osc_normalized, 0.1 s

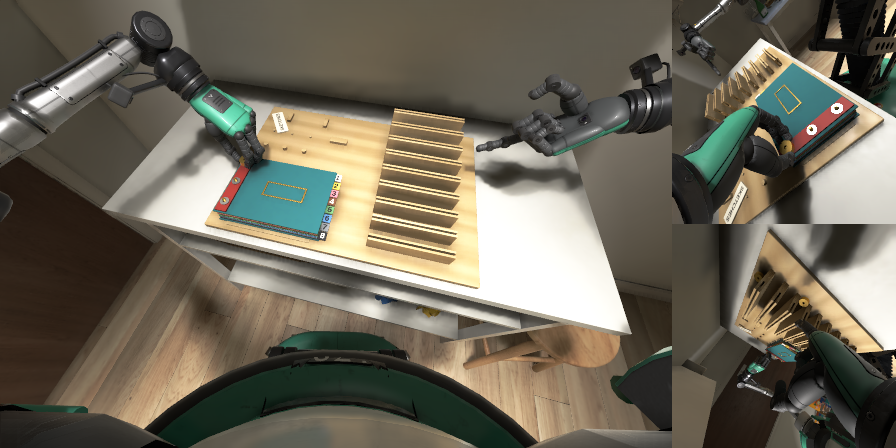R 499 -279 198, 19 95 26, 3 26 -97, 56, tips 17 21 106, 27 143 97, 6 40 64, -10 38 59, -21 38 54. L 505 211 66, -1 0 -100, 36 93 -1, 16, tips 15 -32 124, 24 -62 125, 6 -64 125, -10 -43 56, -22 -42 51. Base. Head 1 52. Camera 132 1 446, 49 2 -87, 2 -100 0

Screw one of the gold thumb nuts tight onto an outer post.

[0.000, 0.000, 0.000, 0.000, 0.000, 0.000, -0.16, 0.000, 0.000, 0.000, 0.000, 0.000, 0.000, 0.000, 0.000, 0.000, 0.000, 0.000, 0.000, 0.000, 0.000, 0.000, 0.004, -0.004, 0.001, -0.003, -0.001, -0.151, 0.97, 0.000, 0.000, 0.000, 0.000, 0.000, 0.000, 0.000, 0.000, 0.000, 0.000, 0.000, 0.000, 0.000, 0.000, 0.000, 0.000, 0.000, 0.000, 0.000, 0.000]
